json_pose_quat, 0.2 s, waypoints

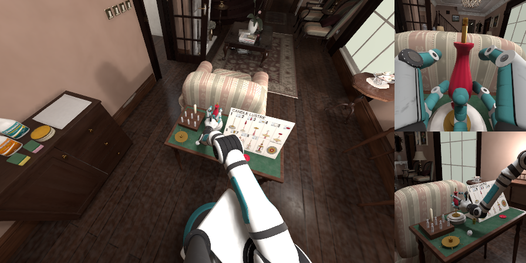R 597 612 925, 92 38 5, 28 -58 -77, 60, tips 0 -63 147, 60 -20 147, 15 26 150, 13 -17 93, -27 -8 149. Base. Camera -6 240 1704, 40 38 -83, 69 -73 0
{"arm": {"position": [0.597, 0.612, 0.925], "rotation": [0.428, -0.667, 0.167, -0.586], "gripper": 0.060, "thumb": [0.000, -0.063, 0.147], "index": [0.060, -0.020, 0.147], "middle": [0.015, 0.026, 0.150], "ring": [0.013, -0.017, 0.093], "little": [-0.027, -0.008, 0.149]}, "base": [0.000, 0.000, 0.000]}

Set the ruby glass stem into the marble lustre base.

{"arm": {"position": [0.597, 0.612, 0.885], "rotation": [0.422, -0.678, 0.168, -0.578], "gripper": 0.045, "thumb": [0.000, -0.064, 0.147], "index": [0.059, -0.020, 0.147], "middle": [0.006, 0.014, 0.144], "little": [-0.014, -0.002, 0.143]}, "base": [0.000, -0.001, 0.000]}
